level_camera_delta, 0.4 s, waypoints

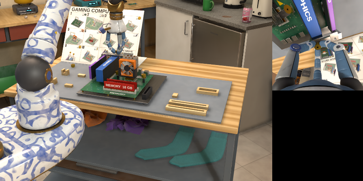R -95 511 1527, 0 100 0, -33 0 94, 14, tips 0 -15 146, 13 7 146, -13 8 146. Base. Camera 638, -1 43 90, 100 2 0

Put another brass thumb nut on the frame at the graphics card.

R499500501499611500486t500511495i488493493m511492494 B500500500
